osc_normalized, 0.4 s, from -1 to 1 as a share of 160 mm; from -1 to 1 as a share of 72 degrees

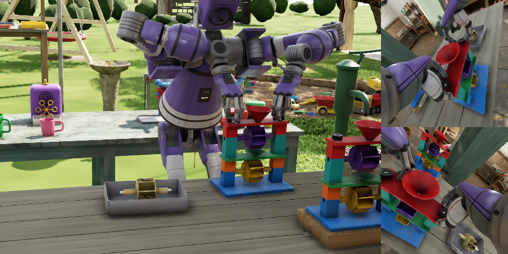R 509 -78 250, 0 0 -100, 100 7 0, 43, tips 15 18 124, 24 75 126, 6 76 126, -10 40 66. L 506 98 249, 0 0 -100, -69 72 0, 43, tips 15 -18 124, 23 -76 126, 6 -76 126, -10 -40 66. Base. Camera 2097 -772 665, -91 32 -25, 32 95 4

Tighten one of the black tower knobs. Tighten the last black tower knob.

[-0.004, -0.002, 0.130, 0.000, 0.000, 0.000, 0.01, 0.001, -0.022, 0.000, 0.000, 0.027, 0.000, 0.000, 0.025, 0.000, 0.000, 0.000, 0.000, -0.003, 0.000, 0.111, 0.000, 0.000, 0.007, -0.03, -0.001, 0.025, 0.000, 0.000, -0.031, 0.000, 0.000, -0.028, 0.000, 0.000, 0.000, 0.000, 0.000, 0.000, 0.000]
